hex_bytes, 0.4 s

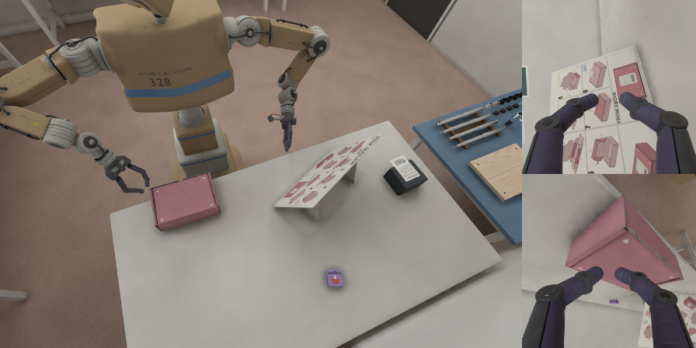R -425 883 425, 52 81 -27, 46 0 89, 13, tips 0 -15 146, 0 14 147. L 133 884 622, -2 24 -97, -9 97 25, 24, tips 0 21 146, 0 -20 147. Base. Camera 1023, 2 88 48, 100 -2 0

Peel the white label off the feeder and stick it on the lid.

7FD7FE804800800800E6A8008008008008008007FC801804800800800CEE80080080080080080079CD3E841
